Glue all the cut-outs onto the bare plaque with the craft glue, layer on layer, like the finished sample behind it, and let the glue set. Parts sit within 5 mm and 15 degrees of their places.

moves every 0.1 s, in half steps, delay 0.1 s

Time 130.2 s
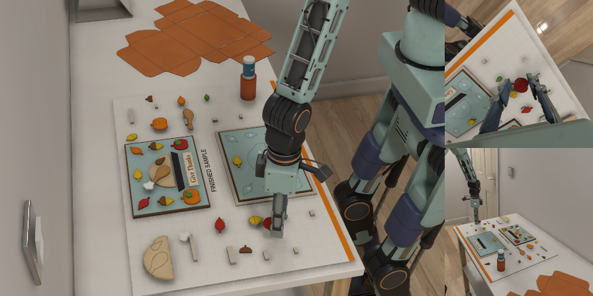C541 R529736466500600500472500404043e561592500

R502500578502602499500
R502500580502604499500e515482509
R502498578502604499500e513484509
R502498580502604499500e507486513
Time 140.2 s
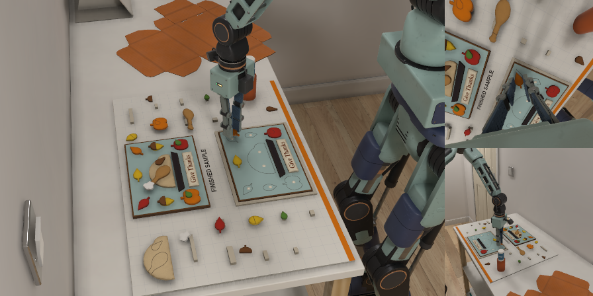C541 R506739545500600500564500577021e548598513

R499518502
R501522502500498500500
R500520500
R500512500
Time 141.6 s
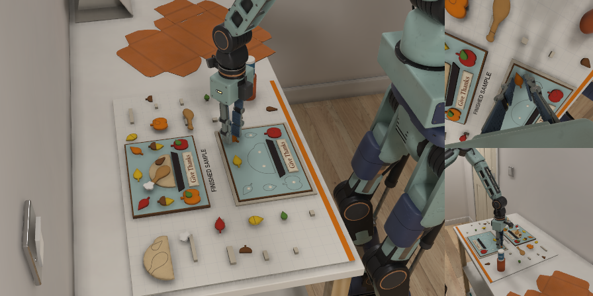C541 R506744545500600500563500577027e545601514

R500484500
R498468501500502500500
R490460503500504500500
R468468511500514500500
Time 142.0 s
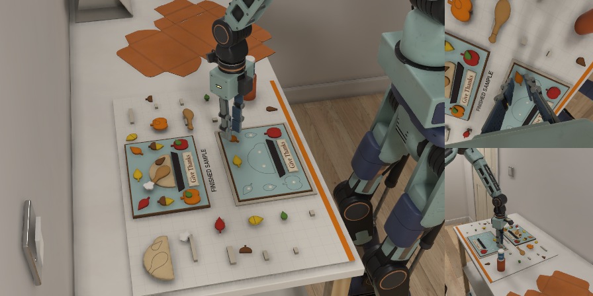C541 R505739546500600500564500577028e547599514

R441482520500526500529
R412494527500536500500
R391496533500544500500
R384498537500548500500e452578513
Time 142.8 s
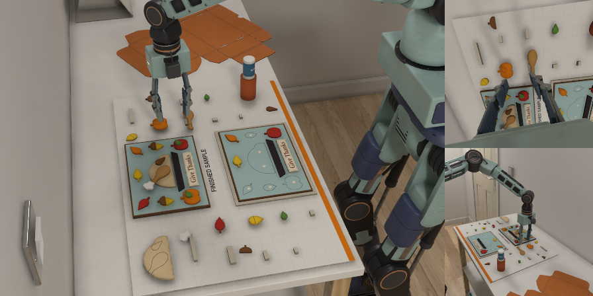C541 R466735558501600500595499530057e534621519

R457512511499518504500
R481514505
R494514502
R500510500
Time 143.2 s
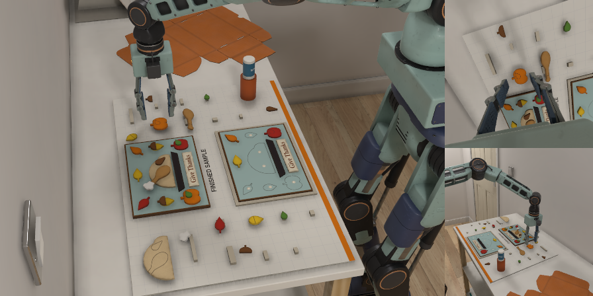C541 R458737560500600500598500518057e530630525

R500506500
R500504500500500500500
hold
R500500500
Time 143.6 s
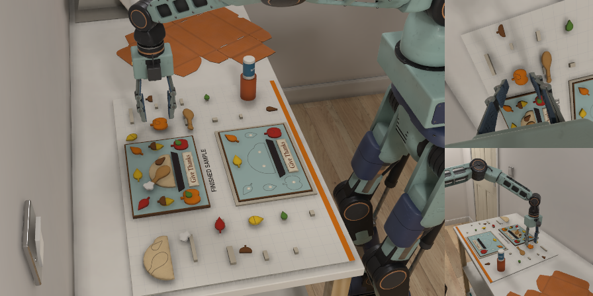C541 R458739560500600500598500518057e530631525

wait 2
R500504500
R500510500
R502520501
R504526501
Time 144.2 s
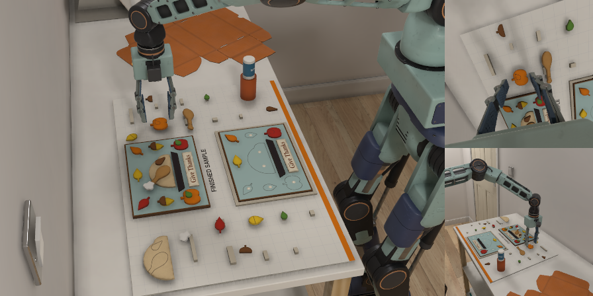C541 R458740560500600500598500519057e530632525

R504522499
R502514499
R500506500
hold
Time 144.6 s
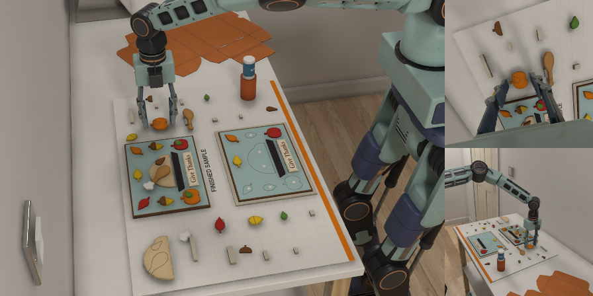C541 R459744560500600500598500519057e529634526

hold
hold
R500500500500500500480
hold
hold
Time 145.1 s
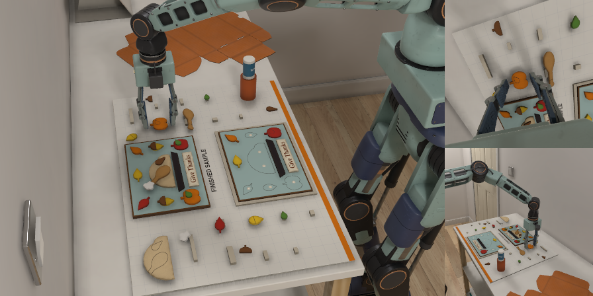C541 R459744560500600500598500519055e529634526

hold
hold
hold
R500496500500500500492
R500490500
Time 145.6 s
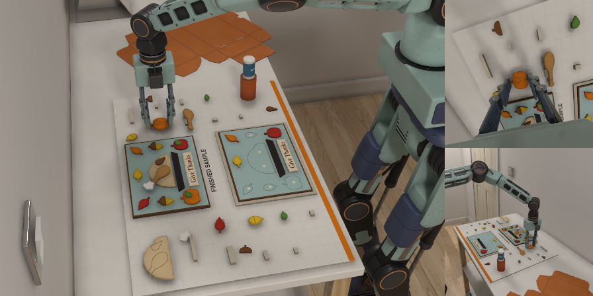C541 R459744560500600500598500519044e529634526

R500478500
R504464499
R516462490
R535472476
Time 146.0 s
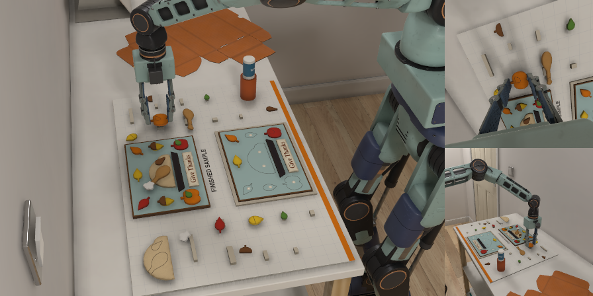C541 R459740560500600500598500518044e530630525

R556486460e527454447
R578494444e538448432
R593498436
R599500435
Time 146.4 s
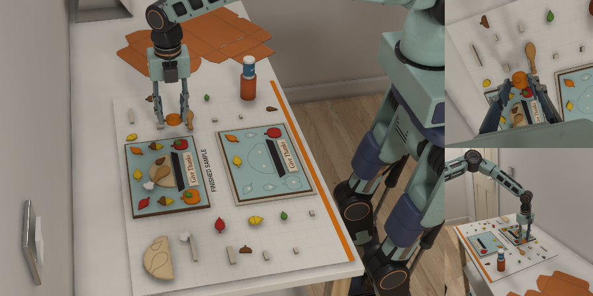C541 R471736552499600500598501518044e536619514

R599500435
R600500432
R600498432e560454451
R600498432e561458455
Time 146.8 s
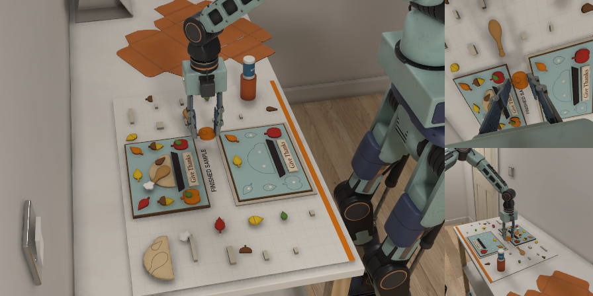C541 R492735538499600500598501519044e548606502

R600500432e562460461
R600500432e564462467
R601498434e565464471
R599498435
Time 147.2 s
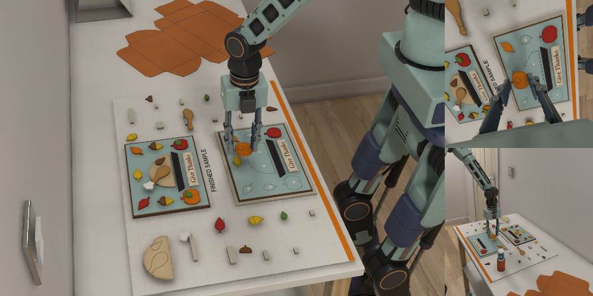C541 R514735523499600500598501519044e562597493

R593500438
R583502445
R565504456
R540510473
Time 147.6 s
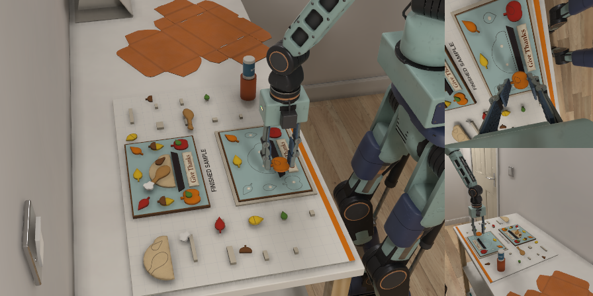C541 R534735509499600500598501518044e576590489

R519514487
R505516495499500498500
R500512500
R498508501
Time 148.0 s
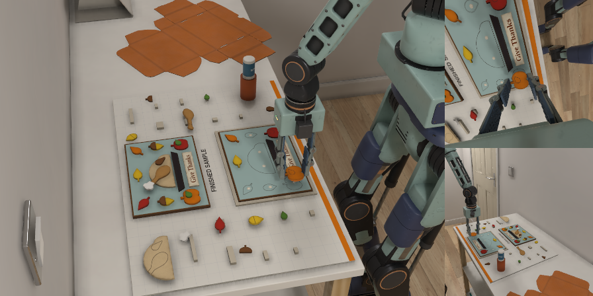C541 R540738505500600500598500518044e578590487

hold
hold
hold
R500504500
R500508500
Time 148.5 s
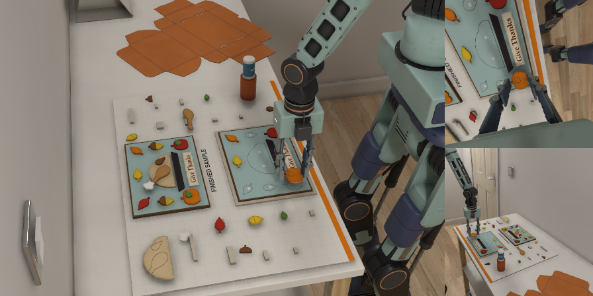C541 R540739505500600500598500518044e577591487

R500518500
R500524500
R500520500
R500510500
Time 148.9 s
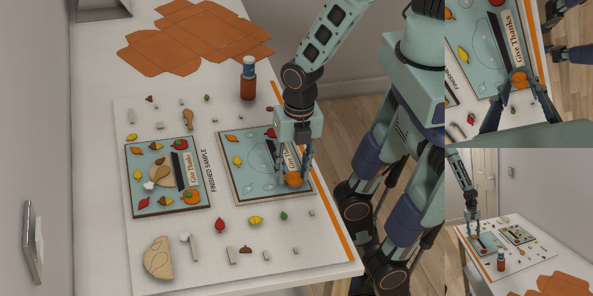C541 R540742505500600500598500519044e574593487

R500504500
R500502500500500500510
R500500500500500500507
hold
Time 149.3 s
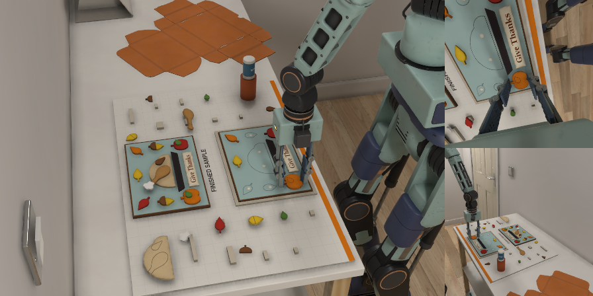C541 R540744505500600500598500519047e573594487

hold
hold
hold
R500492500
R499482498
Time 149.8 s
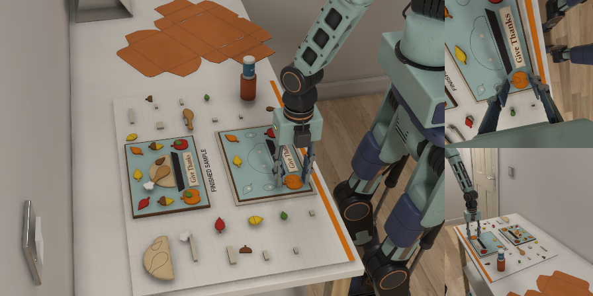C541 R540744505500600500598500518051e573594487

R499468496500496500500e528482497
R493460489500488500500
R478470471500464500500
R458484449500438500485
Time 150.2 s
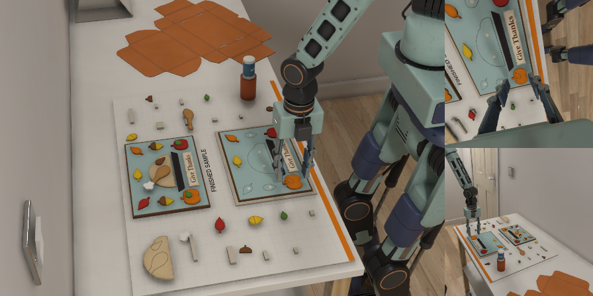C541 R539737504500600500597500523051e578590487

R442494428500414500500
R434498416500400500500e489526482
R432498415500398500500e483530484
R438498421498406501500e479526491
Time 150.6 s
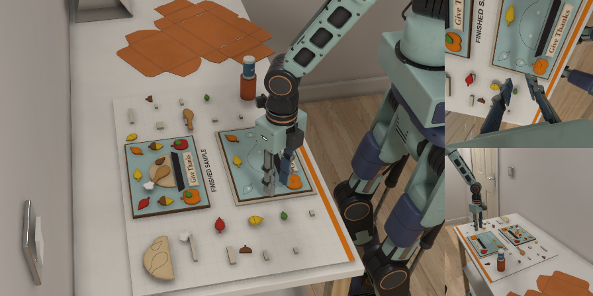C541 R527735490500600500567500574036e578593484

R454504442498430501500
R472510464498456501500
R487514483499478502500
R495514495
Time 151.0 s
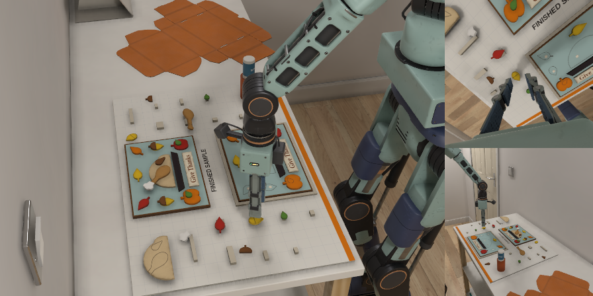C541 R517736477501600501519499598036e574599482

R498512501
R500506500
hold
hold
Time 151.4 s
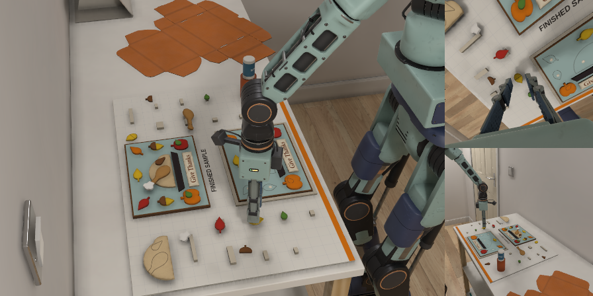C541 R516738476500600500516500599036e572600482

R500500500
hold
R500502500
R500506500
R500510500
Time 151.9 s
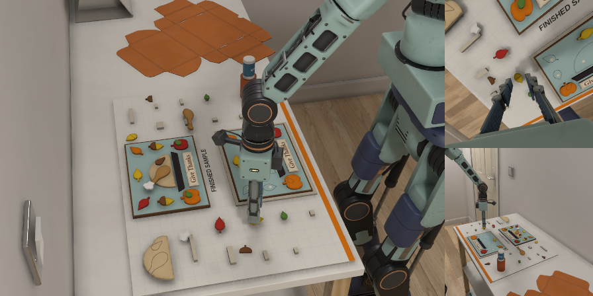C541 R517739476500600500516500599036e572600482

R499520498
R499526498
R499522498
R498514499
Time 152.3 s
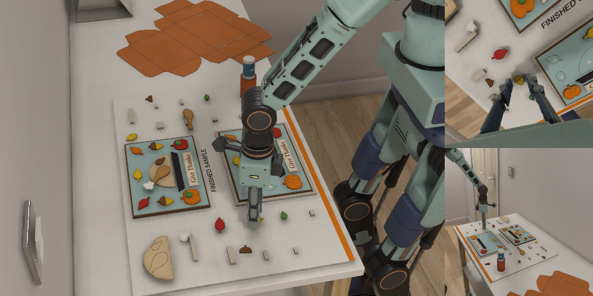C541 R517743476500600500516500599036e571603481

hold
R500502500
hold
hold
R500500500500500500480
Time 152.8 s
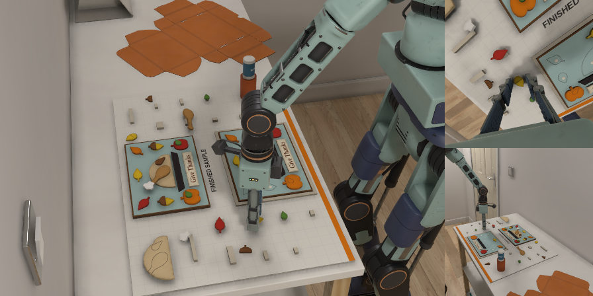C541 R516744476500600500516500599036e570604481

hold
hold
hold
R500498500
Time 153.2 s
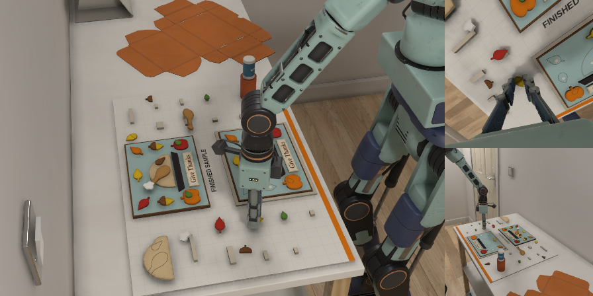C541 R516744476500600500516500599023e570604481

R500492500500500500492
R500486500
R501472502
R502462508
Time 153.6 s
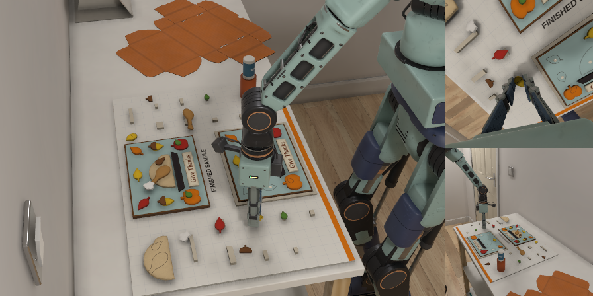C541 R517742476500600500516500599022e570603481

R508466523
R518478543
R524488568
R531494585
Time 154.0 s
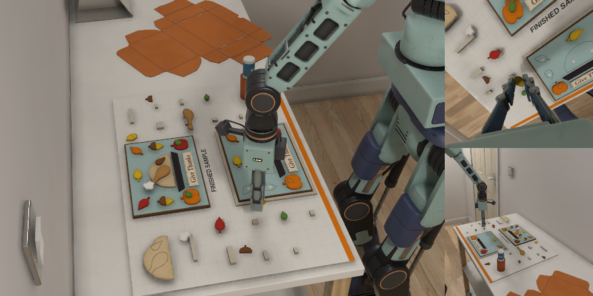C541 R519736482499600500516500599022e573596485

R531500585e486472541
R526502576e484480535
R519508549e486492524
R509512527e487502512
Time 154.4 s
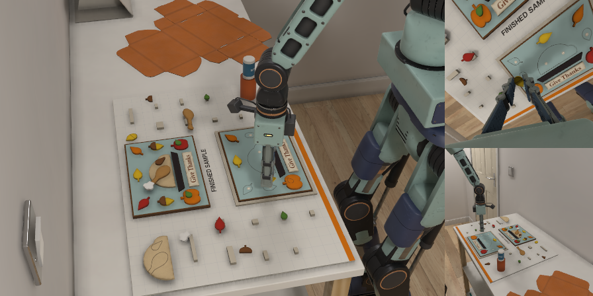C541 R525736500500600500516500599022e570589494

R503514512e488508501
R501514502e489508499
R499510498e494508500
Re498504501
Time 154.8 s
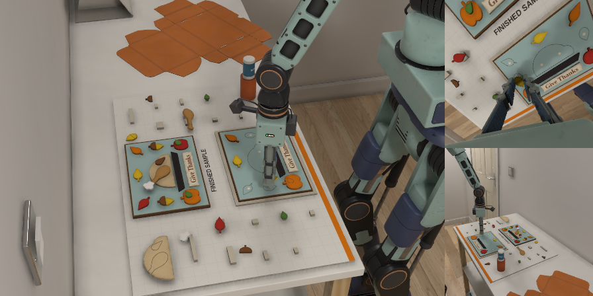C541 R526739502500600500516500599022e567590496

R500500500
hold
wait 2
R500504500500498500500
R499510498500496500500
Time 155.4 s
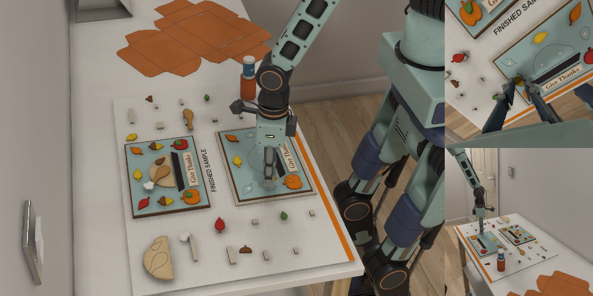C541 R526739502500600500516500599022e567591496

R499518498500494500500
R499524498500494500500
R500520500500494500500
R500512500
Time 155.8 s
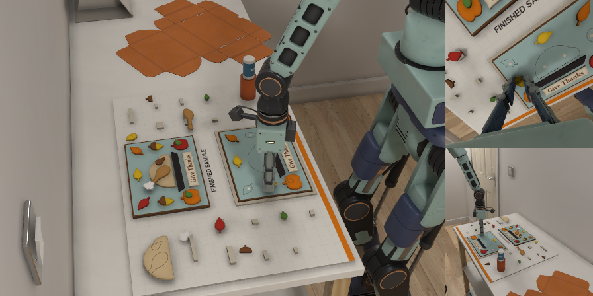C541 R526743502500600500512500599022e564593496

hold
R500502500500500500510
R500500500499500498507
hold
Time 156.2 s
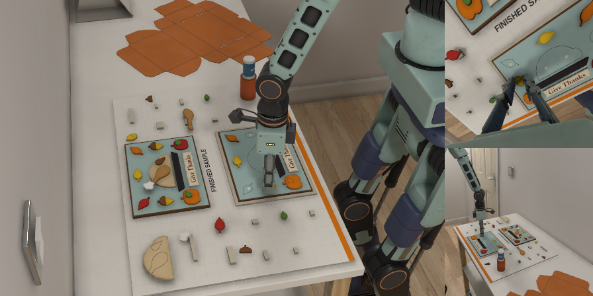C541 R526744501500600500511500599029e563594496

R501502502500500500500
hold
hold
R500496500
